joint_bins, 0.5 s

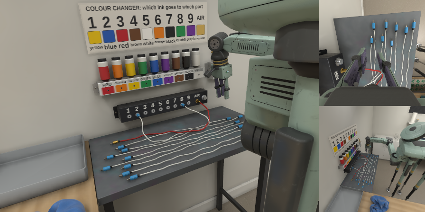R joints 79 109 -77 102 100 -100 118, 667 -244 148, 5 -20 -98, -100 6 -6, 30. Torso joints 583. Base. Camera -10 360 416, 88 -35 -33, -40 -91 -8

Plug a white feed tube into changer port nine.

138 107 109 99 114 137 85 62 129 128 128 128
